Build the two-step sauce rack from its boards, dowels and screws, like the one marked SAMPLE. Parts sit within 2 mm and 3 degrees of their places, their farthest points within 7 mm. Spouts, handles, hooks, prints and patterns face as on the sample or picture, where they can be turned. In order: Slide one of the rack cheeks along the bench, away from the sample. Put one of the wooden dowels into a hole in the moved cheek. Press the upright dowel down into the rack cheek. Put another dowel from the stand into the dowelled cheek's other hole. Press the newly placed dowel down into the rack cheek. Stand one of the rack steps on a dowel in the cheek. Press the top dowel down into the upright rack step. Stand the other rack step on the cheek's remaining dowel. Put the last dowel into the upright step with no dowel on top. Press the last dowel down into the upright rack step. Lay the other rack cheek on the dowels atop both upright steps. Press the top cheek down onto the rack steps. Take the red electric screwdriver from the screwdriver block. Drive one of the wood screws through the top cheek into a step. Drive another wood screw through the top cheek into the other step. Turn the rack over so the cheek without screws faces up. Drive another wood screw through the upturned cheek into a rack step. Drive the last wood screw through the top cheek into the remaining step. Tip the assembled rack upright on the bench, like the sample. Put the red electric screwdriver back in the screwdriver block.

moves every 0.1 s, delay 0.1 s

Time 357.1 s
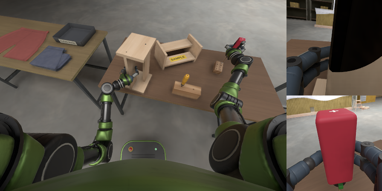C560 R677625427558515580581498441035t500478642i512530648m488530648e606617305 L486633383535500594594498465011t500519644i512491645m488490645e448655254 E500560

R499510499499500501500t500530486i500467486m500466486
R499507499
R499501499500500501500
R499495500
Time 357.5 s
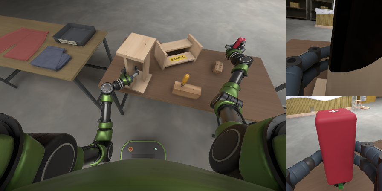C560 R677625427559515580581498441035t500477642i512529647m488529648e605618305 L486633383535500594594498465011t500519644i512491645m488490645e448655254 E500560

R499489500500500500500i500468488m500467487
R499482500
R499473499
R499469499
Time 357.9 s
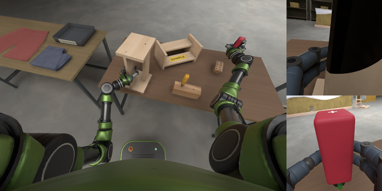C560 R677621427558516580581499441035t500477643i512529647m488529647e605618304 L485633383535500594594498465011t500519644i512491645m488490645e448655253 E500560

R499469498
R499471499
R499476499
R499481499
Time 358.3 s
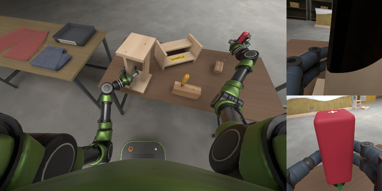C560 R677614427558516580581498441035t500477643i512529647m488529647e605616305 L485633383535500594594498465011t500519644i512491645m488490645e448655253 E500560

R498488499
hold
hold
hold
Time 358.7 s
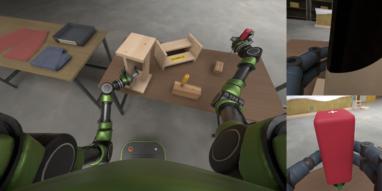C560 R677610427558516580581498441035t500477643i512529647m488529647e605616305 L485633383535500594594498465011t500519644i512491645m488490645e448655253 E500560

hold
R494496497501499500500
R487493495501497500500
R474488492500494500500t500532485i500469489m500468488
R462483490500491500500
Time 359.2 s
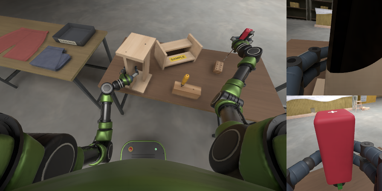C560 R674609426556515581582499443035t500477643i512529647m488529647e604618304 L485633383535500594594498465011t500519644i512491645m488490645e448655253 E500560

R449477487500488500500
R441474484500486500500
R437470482500485499500
R435469481500485499500
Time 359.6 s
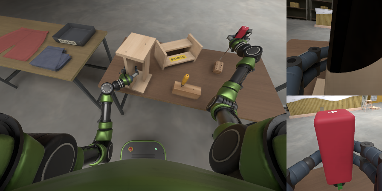C560 R659603423547516587588499453035t500477643i512529647m488529647e600625300 L485633383535500594594498465011t500519644i512491645m488490645e448655253 E500560

R435467481500484500500
R435466481500484500500
R436464481501484500500
R437464481501484500500
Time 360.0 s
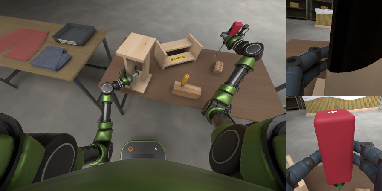C560 R637592417530516594595499470035t500477643i512529647m488529647e595629299 L485633383535500594594498465011t500519644i512491645m488490645e448655253 E500560

R437462480501484500500t500533484
R438461480500485500500
R439460479500485500500
R439459479500485500500
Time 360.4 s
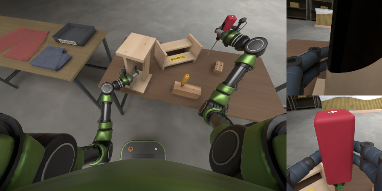C560 R620582412516515597599499484035t500477643i512529647m488529647e593630300 L485633383535500594594498465011t500519644i512491645m488490645e448655253 E500560

R439459479500485500500
R440458478500485500500
R441458478500485500500
R441457478500485500500
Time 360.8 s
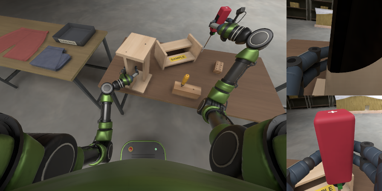C560 R599568405499516599600499501035t500477643i512529647m488529647e591627303 L485633383535500594594498465011t500519644i512491645m488490645e448655253 E500560

R441458477500485500500
R441458477500485500500
R441460477501485500500
R440461477501485500500
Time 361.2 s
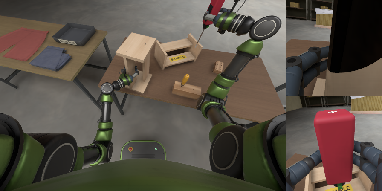C560 R581556398483516597599499517035t500477643i512529647m488529647e589622309 L485633383535500594594498465011t500519644i512491645m488490645e448655253 E500560

R439463477500485499500
R438464476500485499500
R438466477500485500500
R437468476500485500500
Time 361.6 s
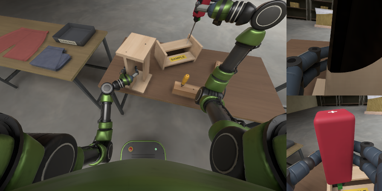C560 R564546392470516594595499531035t500477643i512529647m488529647e585616316 L485633383535500594594498465011t500519644i512491645m488490645e448655253 E500560

R436470477500485500500
R434473477501485500500
R433476477501485500500
R432479477501484500500
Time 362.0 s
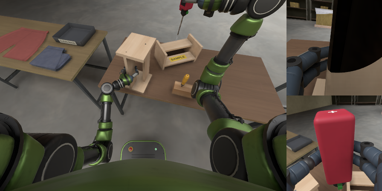C560 R544537385455516588589499545035t500477643i512529647m488529647e577611323 L485633383535500594594498465011t500519644i512491645m488490645e448655253 E500560

R432482477500484500500
R431485478500484500500
R431488479500485500500t500533483
R430491479500485500500
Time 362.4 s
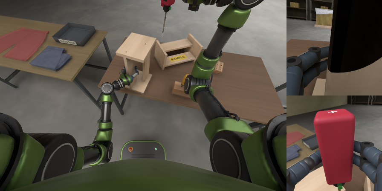C560 R519532378440515578579499561035t500477643i512529647m488529647e565607327 L485633383535500594594498465011t500519644i512491645m488490645e448655253 E500560

R429493479500485500500
R430496479500485500500
R432498480500485500500
R436501482500486500500
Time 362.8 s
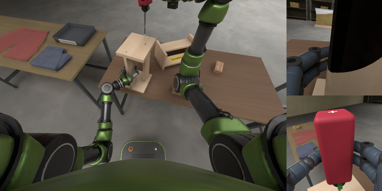C560 R497530371428516568568499573035t500477643i512529647m488529647e551605328 L486633383535500594594498465011t500519644i512491645m488490645e448655253 E500560

R446507485500489500500
R459512488500491501500
R474518491
R487521495
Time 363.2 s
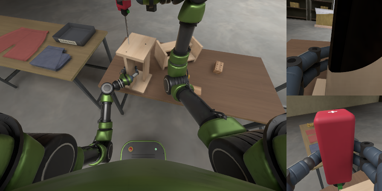C560 R483533368422516560561499579035t500477643i512529647m488529647e542608325 L486633383535500594594498465011t500519644i512491645m488490645e448655253 E500560

R495518497
R499513498
R500507498
hold
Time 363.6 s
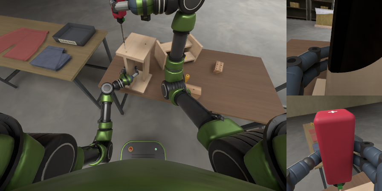C560 R481539367421515559559500580035t500477643i512529647m488529647e541612322 L485633383535500594594498465011t500519644i512491645m488490645e448655253 E500560

hold
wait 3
Rt500534482i500470490
R502500498
hold
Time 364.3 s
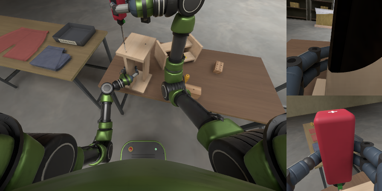C560 R481539367421515559559500580035t500477643i512529647m488529647e542612322 L486633383535500594594498465011t500519644i512491645m488490645e448655253 E500560

hold
hold
R501499499
hold
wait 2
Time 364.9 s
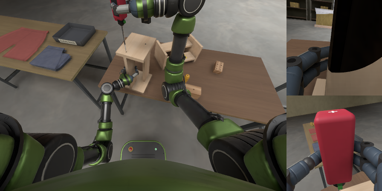C560 R481540367421515559559500580035t500477643i512529647m488529647e542613322 L485633383535500594594498465011t500519644i512491645m488490645e448655253 E500560

hold
R501500499501500500500
R501501499
R501502499
R501503499
R501504499501500499500
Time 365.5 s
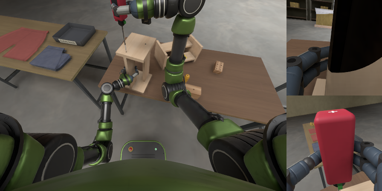C560 R482541367421515559559499580035t500477643i512529647m488529647e542613321 L485633383535500594594498465011t500519644i512491645m488490645e448655253 E500560

R500506499
R500508499
R500509499
R500510499
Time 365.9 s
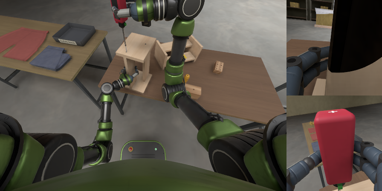C560 R482543367421515559559498580035t500477643i512529647m488529647e542615320 L486633383535500594594498465011t500519644i512491645m488490645e448655253 E500560

R501510499
R501509499
R500508499
R500506500499499500500
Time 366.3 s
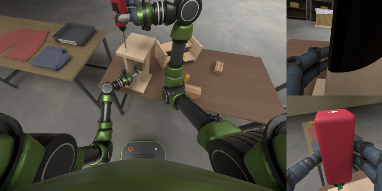C560 R482546367421515559559498580035t500477643i512529647m488529647e543618318 L485633383535500594594498465011t500519644i512491645m488490645e448655253 E500560

R500506500
R500505500 Lt500468483m500527484
R500507500499500499500
R500508501
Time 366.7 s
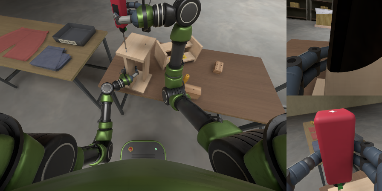C560 R481547367420515558559498581035t500477642i512529647m488529647e543618318 L485633383535500594594498465011t500519644i512491645m488490645e448655253 E500560

R500509501
R500510502
R500510502t500531486i500467487m500467487
R500510502
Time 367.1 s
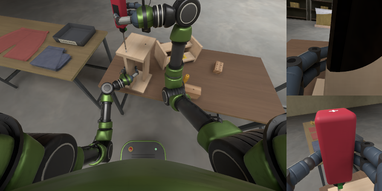C560 R481547368420515558559498581035t500477642i512529647m488529648e543619318 L485633383535500594594498465011t500519644i512491645m488490645e448655254 E500560

R500511502
hold
R500511502
R500511503
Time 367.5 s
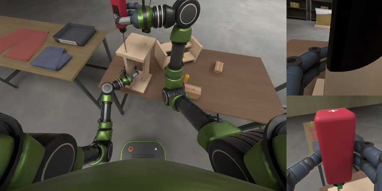C560 R481548368420514558559498581035t500477642i512529647m488529647e543619318 L485633383535500594594498465011t500519644i512491645m488490645e448655254 E500560

hold
R499511503497501498500
R499511502
hold
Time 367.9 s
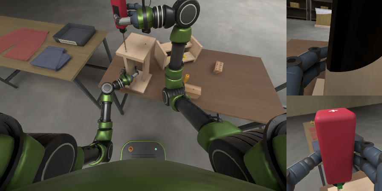C560 R481548368420515558559499581035t500477642i512529647m488529647e543619318 L485633384535500594594498465011t500519644i512491645m488490645e448655254 E500560

hold
R500510502
hold
hold
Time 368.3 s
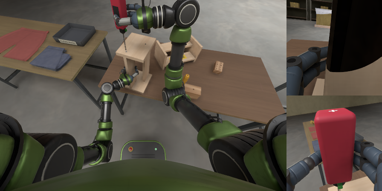C560 R481548368420515558559499581035t500477642i512529647m488529648e543619318 L485633383535500594594498465011t500519644i512491645m488490645e448655254 E500560

hold
hold
hold
hold
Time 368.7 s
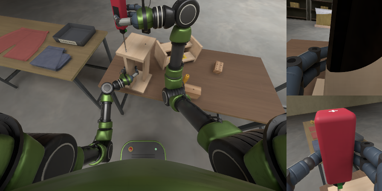C560 R481549368420516558559499581035t500477642i512529647m488529648e543619318 L485633383535500594594498465011t500519644i512491645m488490645e448655254 E500560

R500508501
R500508501
R500508501
R500508501
